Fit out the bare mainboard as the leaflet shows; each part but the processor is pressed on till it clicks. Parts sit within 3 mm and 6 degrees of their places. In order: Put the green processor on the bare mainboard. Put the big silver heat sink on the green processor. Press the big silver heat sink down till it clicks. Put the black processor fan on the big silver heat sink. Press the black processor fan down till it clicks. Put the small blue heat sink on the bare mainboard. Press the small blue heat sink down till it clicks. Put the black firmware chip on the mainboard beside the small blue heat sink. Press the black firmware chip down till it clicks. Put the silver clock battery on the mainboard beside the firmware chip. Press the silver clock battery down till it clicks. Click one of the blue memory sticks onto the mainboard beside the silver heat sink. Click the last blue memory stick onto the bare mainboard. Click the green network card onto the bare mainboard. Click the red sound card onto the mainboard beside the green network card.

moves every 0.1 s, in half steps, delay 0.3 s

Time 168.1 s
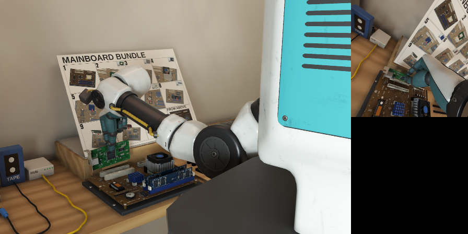C515 R456582488498600508450492587000t516541625i517552626m506545562r490543556l478542551e522554406

R499502498
R499502496
R499502496
R501502496499500503500
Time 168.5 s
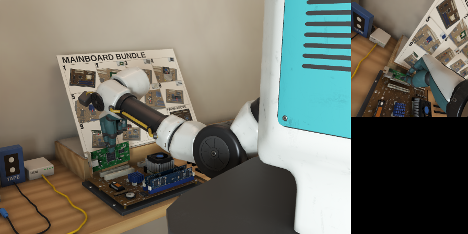C515 R456584488498600507451493587000t516541625i517552626m506545562r490543556l478542551e522554406

R502502499496500506500
R504502501496500506500
R504502501496500506500
R504500499498500505500
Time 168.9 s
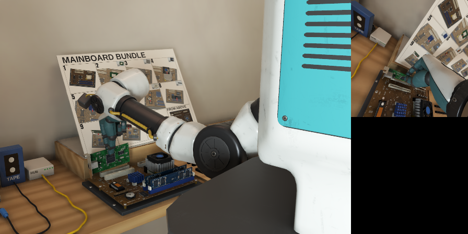C515 R456585488497600507451493587000t516541625i517552626m506545562r490543556l478542551e523554407

hold
hold
R499500498497500499500t503513495i501486495m500500501r500499500
R499502498t505524489i504475488m500499502r500499501l501499501
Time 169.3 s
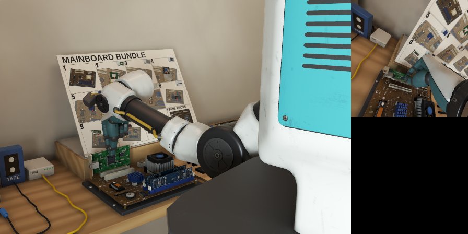C515 R457586489493600504451493587000t515541625i517553626m506545562r490543556l478542551e524555407

Rt507536480i508464478
R501504496499502498500t507536479i508464477
R501510496t507537479i508463477m500501499r500501499
R502516495l500501499
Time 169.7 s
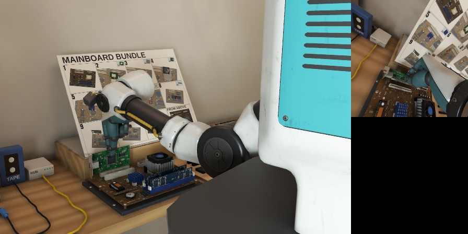C515 R457586489494600503451494587000t515542624i516552626m506545564r490543557l478542551e524555408

R502524493
R502534493
R502542493
R504550492t505536479i508463476
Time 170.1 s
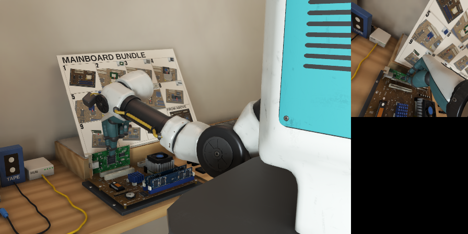C515 R457586489494600504452494587000t515542624i517552626m506545563r490543556l478542551e524555408

R504550494
hold
hold
R501524496497500497500t505528486i506470484
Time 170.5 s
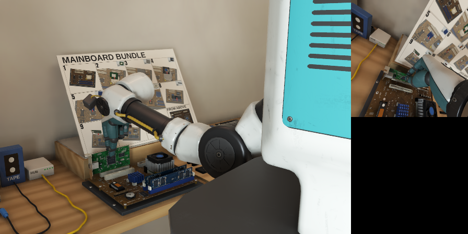C515 R457587489492600505452492587000t514543624i517552626m506545563r490543556l478542551e524555408

R499504496499500498500t502510496i502489496
R499500496500500500500t500499500i500501500
R501496497t500497500i500503500
R507480502t500496500i499505500
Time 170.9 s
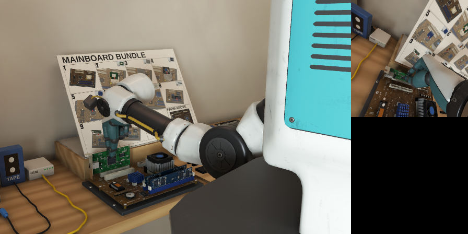C515 R457587489493600505452492587000t514543624i517552626m506545563r490543556l478542551e524555407

R520460510t501494500i499507499m500498503r500498503l501498502
R551454531502498499500t501494500m500499504r500499503l500499502
R580464550t501497500i499503500m500499507r500498506l501498506
R599478564502496499500m500500504r500499503l500499503
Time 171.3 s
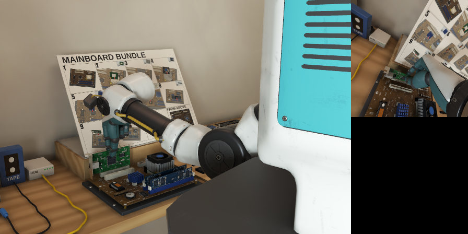C515 R457585490492600505452492587000t514539624i516556626m506545563r490543556l478542551e525556408

R606486570502496499500
R608490570504496499500i500499500m500500502r500500502l500499503
R605490569m500500502
R605490567504496499500m500500502
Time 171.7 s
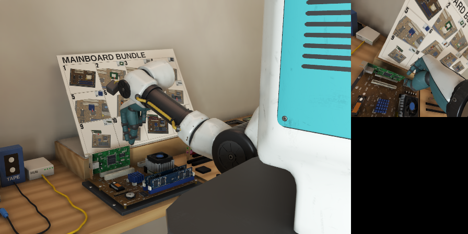C515 R474579500493600506450491586003t515534624i516560626m506544570r490541561l479540556e538558418

R605492567m500500502r500500502l500500502
R605494567502496499500m500500502r500500502
R603494567502498499500m500500502
R594500562504498499500m500500502r500499501
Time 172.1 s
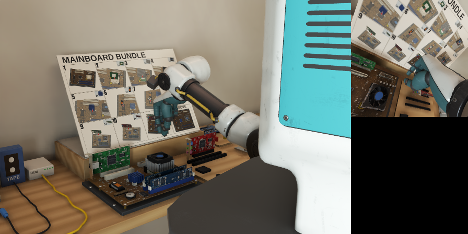C515 R495578515493599508448490585002t515535624i516559626m506544571r490541563l478539558e557557429

R583508555504498499500r500499501
R557522535
R529528517
R507520502
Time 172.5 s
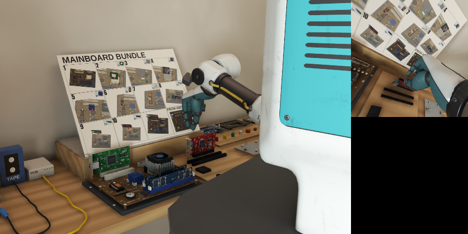C515 R515578529494599509447489584002t515535624i516559625m507544574r490541565l478539560e572551437

R501504497
hold
hold
hold
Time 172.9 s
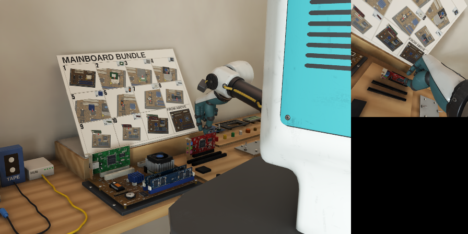C515 R521583533494599509446489583002t515535624i516559625m507544574r490540566l478539560e574551438

hold
R499510498501498502500
R500524500
R501528497
R501520497
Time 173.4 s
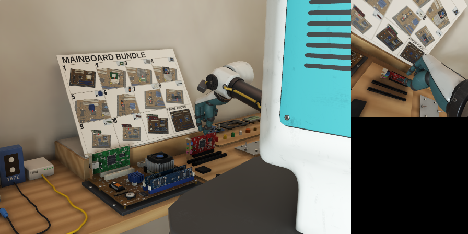C515 R521583533494599510446489583002t515535624i516559625m507544574r490540566l478539560e574551437

R501510497
R501502497502498499500
hold
hold
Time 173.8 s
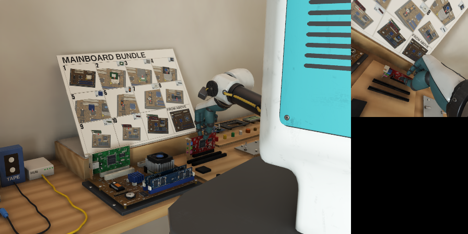C515 R521589533493599509446488583002t515535624i516559625m507544574r490540566l478539560e574552437

hold
hold
hold
R501494497
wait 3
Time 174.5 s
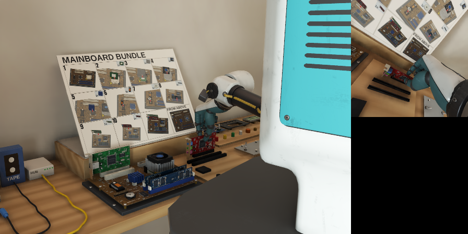C515 R522589533493599510445488582002t515535624i516559625m507544574r490540566l478539560e574552437

Rt500504500i501495500
hold
Ri501495500
Rt500503501i500495500
Rt500503501i500496500
Rt500504500
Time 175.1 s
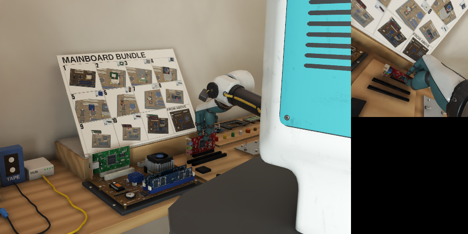C515 R522589533493599510445488582000t515538624i516555626m507544574r490540566l478539560e574552437

Rt500503499i501496499
Rt501506497i502492497m500500498r500500498l501500498
R499488496t501509496i502489496m500500497r500500497
R499472496l501501497
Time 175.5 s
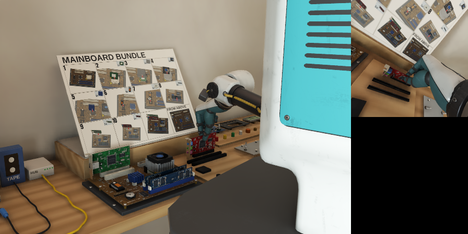C515 R522589533493599510445488582000t515539625i516553626m507544574r490540566l478539560e574552437

R492452490t501510497m500500497r500500497
R477438478500502500500m500500497r500500497l501500497
R450438456m500500497l500500498
R423450434498502501500m500500497r500500497l500500498
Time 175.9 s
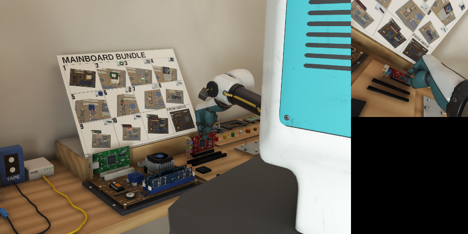C515 R521587533493599510445488583000t515540624i517551626m507544572r490540563l479539558e574552437

R403466420m500500497r500500497l500500498
R397478414497502499500
R397484414497502499500m500500497r500501498l500501498
R399486413497502499500
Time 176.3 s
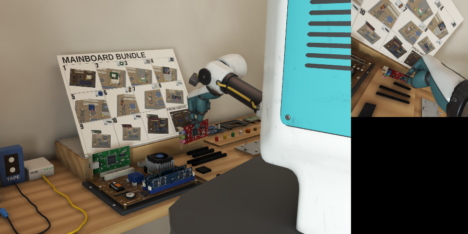C515 R510576523493599510446488583000t515540624i517552626m507544568r491540560l479540554e566555433

R399486413498502501500
R397486414498502501500m500501498r499501499l500501499
R396490412497502499500
R397496414497502499500
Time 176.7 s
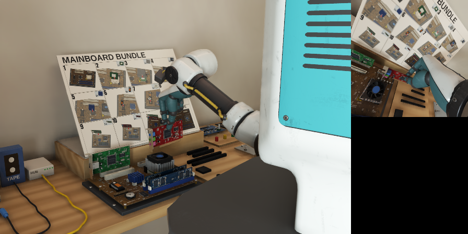C515 R489573506494599508447490584000t515540624i517552626m507544565r491541558l479540552e546559421

R411510423497502499500t502510497r500501499l500501499
R432526441498502501500
R462536465
R486536484
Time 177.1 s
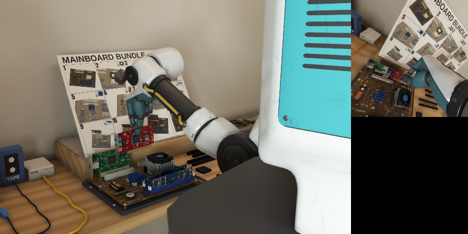C515 R468572489494600507449491585000t515540624i517552626m507545563r490541557l478541552e528558407

R499524496
R499510498
R499500498
hold
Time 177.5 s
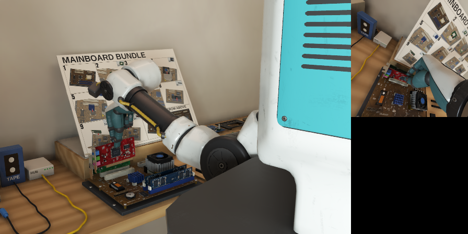C515 R461579483494600506449492586000t515540624i517552626m507545563r490542556l478542551e526558402

hold
R501502497502500499500
R502510499504500499500
R502512499
